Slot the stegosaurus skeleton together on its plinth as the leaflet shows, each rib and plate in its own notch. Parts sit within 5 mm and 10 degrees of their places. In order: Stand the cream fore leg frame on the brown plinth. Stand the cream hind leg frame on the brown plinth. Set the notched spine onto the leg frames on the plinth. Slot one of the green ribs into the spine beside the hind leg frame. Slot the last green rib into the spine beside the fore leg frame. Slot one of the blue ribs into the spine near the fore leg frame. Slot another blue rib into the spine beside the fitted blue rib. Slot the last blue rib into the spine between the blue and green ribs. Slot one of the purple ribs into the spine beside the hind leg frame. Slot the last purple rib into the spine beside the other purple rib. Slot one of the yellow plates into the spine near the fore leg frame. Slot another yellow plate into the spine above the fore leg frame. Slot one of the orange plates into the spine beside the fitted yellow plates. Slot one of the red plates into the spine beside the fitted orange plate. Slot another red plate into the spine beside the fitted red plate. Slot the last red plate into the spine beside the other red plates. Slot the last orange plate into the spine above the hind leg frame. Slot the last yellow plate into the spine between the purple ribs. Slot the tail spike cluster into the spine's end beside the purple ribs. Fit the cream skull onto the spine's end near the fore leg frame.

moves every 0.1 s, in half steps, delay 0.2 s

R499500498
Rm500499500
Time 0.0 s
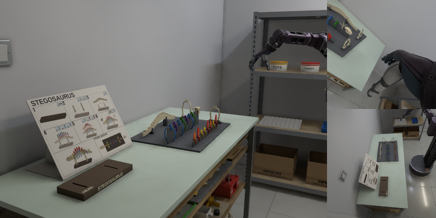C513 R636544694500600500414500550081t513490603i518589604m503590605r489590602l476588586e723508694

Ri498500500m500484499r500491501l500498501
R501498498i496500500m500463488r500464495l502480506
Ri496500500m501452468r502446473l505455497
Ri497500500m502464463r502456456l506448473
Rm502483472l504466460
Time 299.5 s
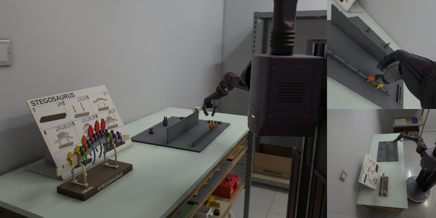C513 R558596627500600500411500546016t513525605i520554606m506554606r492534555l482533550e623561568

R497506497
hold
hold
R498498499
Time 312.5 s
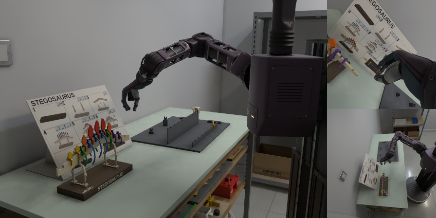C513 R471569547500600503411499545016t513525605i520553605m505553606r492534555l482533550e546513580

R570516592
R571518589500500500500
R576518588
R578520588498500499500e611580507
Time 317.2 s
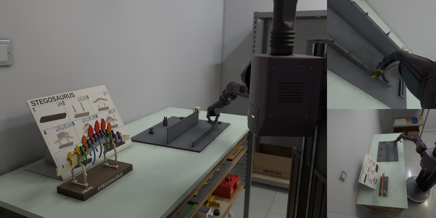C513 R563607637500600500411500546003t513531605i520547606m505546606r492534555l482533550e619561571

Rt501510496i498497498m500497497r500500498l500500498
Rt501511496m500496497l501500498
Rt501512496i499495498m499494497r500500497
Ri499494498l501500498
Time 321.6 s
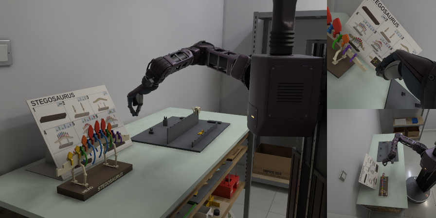C513 R470572536498600499409499541000t513536604i520543605m505543605r491535550l482534545e540518578

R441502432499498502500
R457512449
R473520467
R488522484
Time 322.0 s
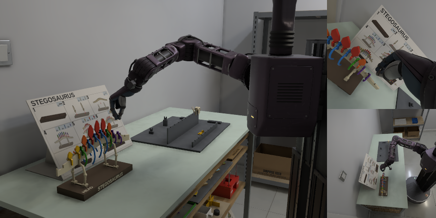C513 R456572520498600499408499540000t513536604i520543605m505543605r491535551l482534546e522513562

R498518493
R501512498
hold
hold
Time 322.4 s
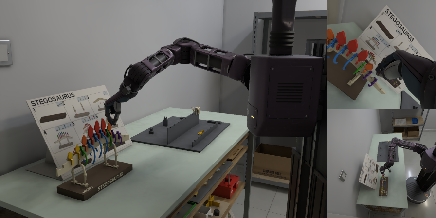C513 R454576518498600499408498540000t513536604i520543605m505543605r491535551l482534546e519515560

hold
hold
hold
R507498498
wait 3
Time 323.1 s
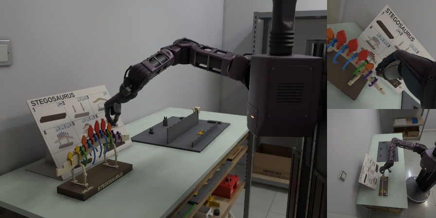C513 R454576518497600499408498540000t513536604i520543605m505543605r491535551l482534546e519515560

hold
Rt500498501i500505502m499496497
Rt499483503i500518504m499490486r500500501
Rt499467502i497533502m499489472r500499502l500500501
Rt498461499i495535499m500495465r500499504l501499502
Rt501468497i494527496m501502474r500499504l501499503
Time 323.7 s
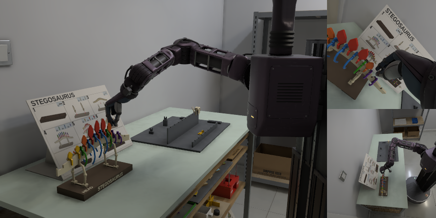C513 R454576518497600499408498540005t512528606i521555608m504536597r491535551l482534546e519515560

Rt501481496i495516495
hold
Rm500502497l500500501
hold
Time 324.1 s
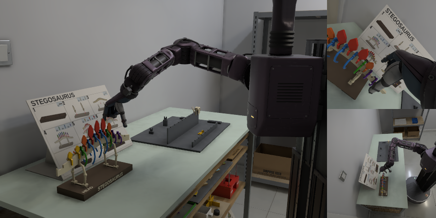C513 R454576518497600499408498540056t513492604i514585605m505535565r492534555l482533549e519515560

R502496499
R502492499
R504482501
R508468507
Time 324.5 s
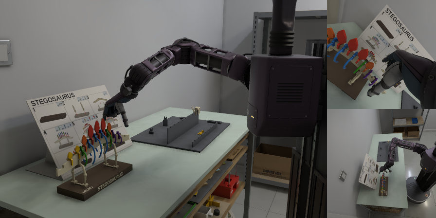C513 R454576518497600499408498540059t513490603i513585605m505537563r491534555l482533550e520515560

R526466525496502501500t500517501i499488500
R549476553492504500500
R569494575489504501500t500515501e583510578
R580506587489504501500t500512500i500491499e600520583
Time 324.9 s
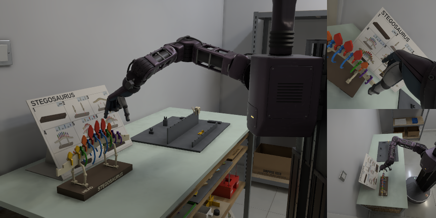C513 R459571523497600496409499541042t513502604i512576606m505537563r491534555l482533550e526513566

R582514588487506500500t500514500i500488500e612530580
R582518588487506500500t500513500i500488500
R580522587487506500500t500510500i500488500
R582524588489506501500t500509500i500489500
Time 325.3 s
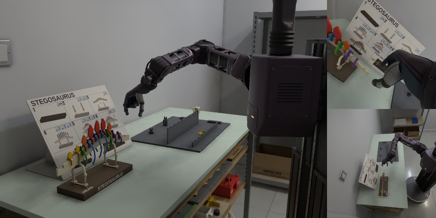C513 R474573541496599488410502544021t513517605i512563605m505537563r491534555l482533550e547519582

R582524588487506500500t500500499i500497500
R580524587487506500500t500506498i501493498m500500498r500500498l500500499
R580526589487506500500t500499500i500499500m500500499r501500500l500500501
R580528589489506501500t500504499i500495499r500500499l500500499
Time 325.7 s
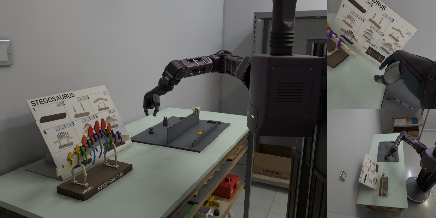C513 R490577558494598479412505547011t513523604i513555605m505537562r492534555l482533550e573531590

R578528588489506501500t501506499i501493499m500500497r500500498l500500498e617566481
R578528587488506498500t500502501i500499501m500500501r500500501l501500500
R576528586487504500500t500500501i500501500r500500501l500500501
R578530588489506501500t500504499i500496499m500500501r500501500l500501500
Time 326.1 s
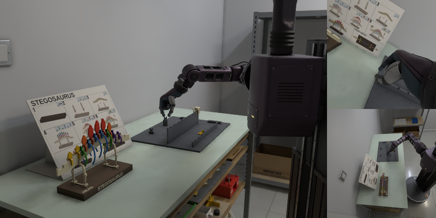C513 R505583576492596472414508550002t513528603i514549604m505537560r492534554l482533548e596544587

R578530587489506501500t499500500i500501500m500500501r500500501l500500501e566530468
R578532587488506498500e553528470
R578534588487504500500e539526474
R576536586489506501500t500499501e527520481
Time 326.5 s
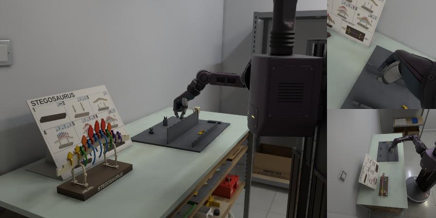C513 R521589593491593464416512553003t512528604i513550605m505537562r492534555l482533550e610550580

R576538586489506501500e517518486
R576538586490506499500e504516493
R570540578490504499500e495516496
R561542569492504500500
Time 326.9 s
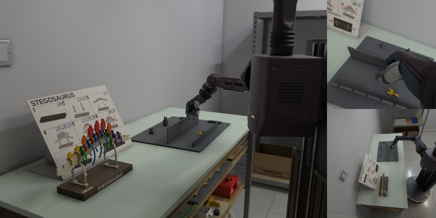C513 R536596610488589456418516555005t512527605i513551605m505537562r492534556l482533550e614554577

R545540551494504500500
R531538537
R518532518
R505524506501500498500
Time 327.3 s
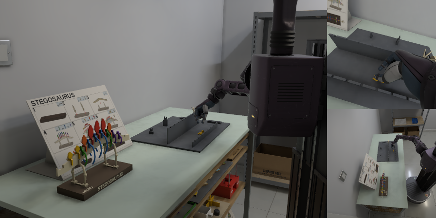C513 R546603621487587452419518556005t512527605i513551605m505537562r492534556l482533550e612556577

R500516500
hold
R499504498
hold
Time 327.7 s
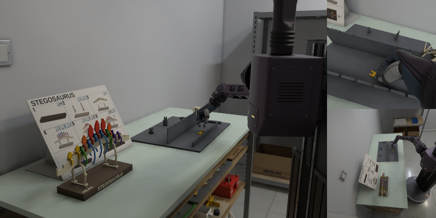C513 R547608623487587452419519555005t512527605i513551605m505537562r492534556l482533550e610558578

R499500498
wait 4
R495498496
hold
hold
hold
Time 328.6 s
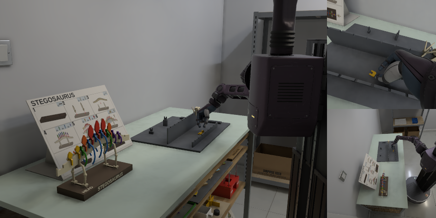C513 R547608623487587452419519556005t512527605i513551605m505537562r492534556l482533550e610558578

R498500499
R499504498
R499508498
R501510498500502500500
R501510498
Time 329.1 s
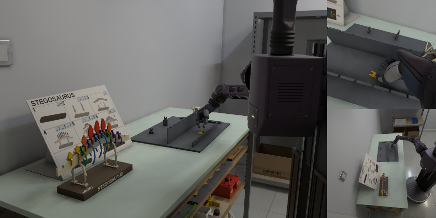C513 R547609623487587452419519556005t512527605i513551605m505537562r492534556l482533550e610558578

R499512496500502500500
R499512496
R499512498
R499512498
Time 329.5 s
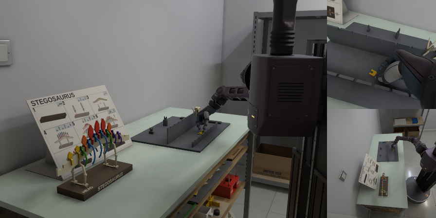C513 R547611622487587452420519556005t512527605i513551605m505537562r492534556l482533550e610559577

R499512498
R501512498
R501510498
R499506498
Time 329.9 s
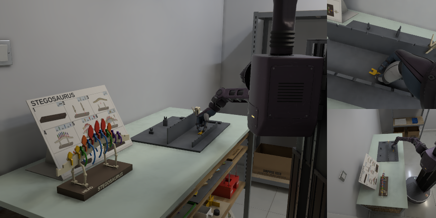C513 R547614622487587452420519557005t512527605i513551605m505537562r492534556l482533550e609560577

hold
R499502498
hold
hold
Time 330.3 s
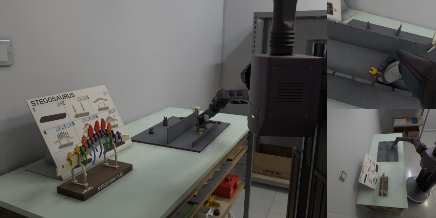C513 R547615622487587452420519557005t512527605i513551605m505537562r492534556l482533550e609561577

hold
Rt500506500i500497501
hold
Rt500506500i500495500
R499500498t500506499i501493499
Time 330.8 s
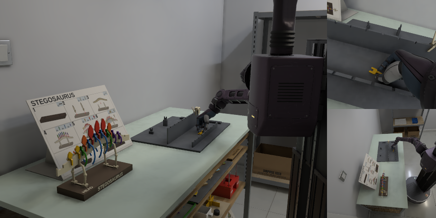C513 R547615622487587452420519557004t512528605i513551605m505537562r492534556l482533550e609561577

Rt500502499i500495499
Rt501507497i501493497m500500499r500500499l500500499
Rt501511496i502489496m500500497r500500497l500500498
Rl501500498
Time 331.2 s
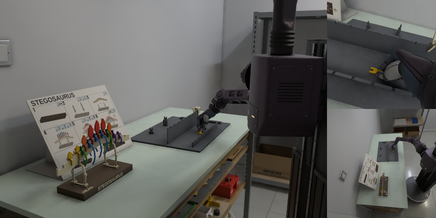C513 R547615622487587452420519557000t512533605i513547606m505537562r492534556l482533550e609561577

Rm500500497l501500498
Rm500500497r500500498l501500498
R499496498r500500498
R499490498
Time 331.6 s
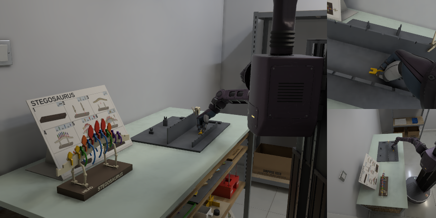C513 R547615622487587452420519557000t512534604i514546606m505537559r492533553l483533548e609561577

R499474498m500500497r500500498l500500498
R499454498
R501444498509500497500
R505448497522498490500t502510497m500500498r500501498l500501498
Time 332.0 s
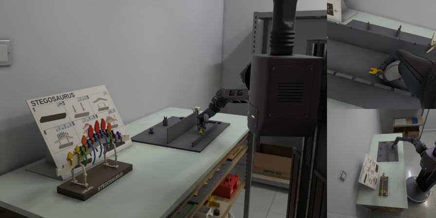C513 R547613622487587452420519557000t512534604i514546606m505537557r492533551l483533546e610560577

R507458498529498486500
R507468498534496485500
R507478498536496484500t502510496m500501499r499501499l500501499
R507484498536496484500e524486489
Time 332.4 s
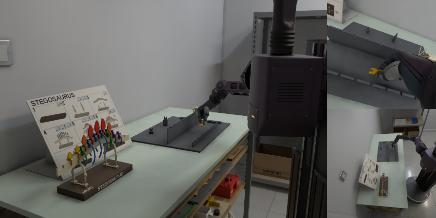C513 R549603623493594465420516558000t513534604i514546606m505537554r492534549l482534544e616553576

R507486496534498483500
R507486498536498484500
R507488496536496484500i502489496r500501499
R507492496536496484500
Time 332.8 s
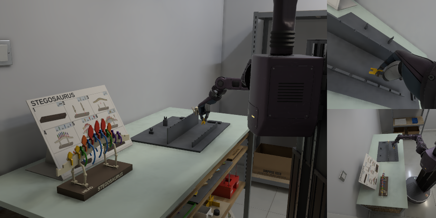C513 R551600624504599489421510560000t513534604i514546606m505538553r491535548l482535543e621549574

R507494496536496484500
R507494498537496482500
R507494498537498482500e509506492
R507496498536498484500
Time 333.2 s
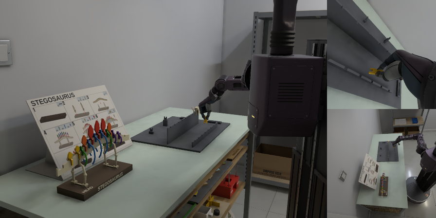C513 R553598624514598511420504560000t513534604i515546606m505538553r492536547l482535543e624547573

R507498498536496484500
R509500499536496484500
R509502499536498484500
R509504499536498484500
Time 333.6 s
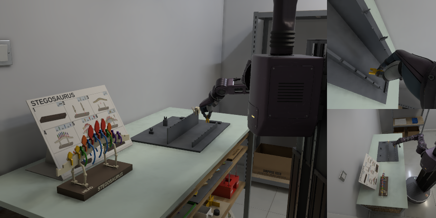C513 R555597625525589538419498558000t513534604i515546606m505538553r492536547l482535543e625549571

R505506497532498485500
R505508497527496485500e497520495
R504514499522498488500
R502520499517498493500
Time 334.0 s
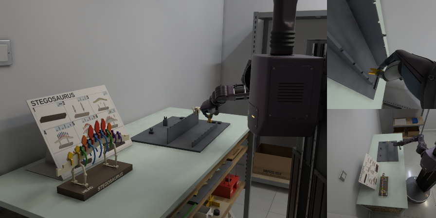C513 R557598626533575557417493556000t513534604i515546606m505538553r492536547l482535543e626552570

R501520498510500495500t503509497l500501500
R501518498
R498512499
R498508499
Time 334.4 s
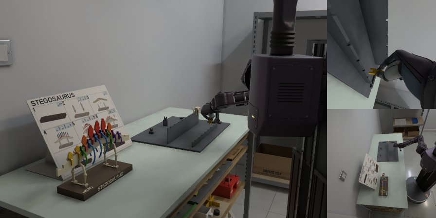C513 R558601626536567565416492554000t513534604i515546606m505538553r492536547l482535543e625555569

hold
R499500498
hold
hold
